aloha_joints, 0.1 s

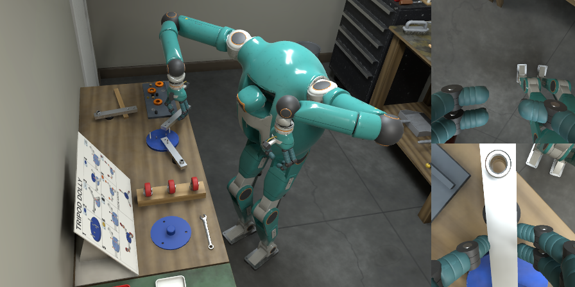R joints 75 83 -70 131 -90 80 134, 334 -262 71, -1 1 -100, -37 93 1, 22, tips 0 -20 145, 12 19 146, -12 19 146. L joints 87 98 -59 131 -67 92 -34, 309 304 213, 0 0 -100, 0 -100 0, 26, tips 0 23 129, 12 -21 131, -12 -21 131. Torso joints 482. Base. Camera 1143 955 1187, -49 -57 -66, -79 61 5
[1.524, 1.715, -1.033, 2.294, -1.177, 1.609, -0.598, 0.21, 0.000, 0.023, 0.129, 0.012, -0.021, 0.131, -0.012, -0.021, 0.131, 1.302, 1.446, -1.214, 2.291, -1.573, 1.393, 2.332, 0.18, 0.000, -0.020, 0.145, 0.012, 0.019, 0.146, -0.012, 0.019, 0.146, 0.482, 0.000, 0.000, 0.000]

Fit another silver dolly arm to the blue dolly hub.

[1.523, 1.715, -1.033, 2.294, -1.178, 1.609, -0.598, 0.21, 0.000, 0.023, 0.129, 0.012, -0.020, 0.130, -0.012, -0.020, 0.130, 1.297, 1.444, -1.216, 2.290, -1.578, 1.388, 2.331, 0.06, 0.000, -0.003, 0.138, 0.012, 0.006, 0.142, -0.012, 0.006, 0.142, 0.482, 0.000, 0.000, 0.000]
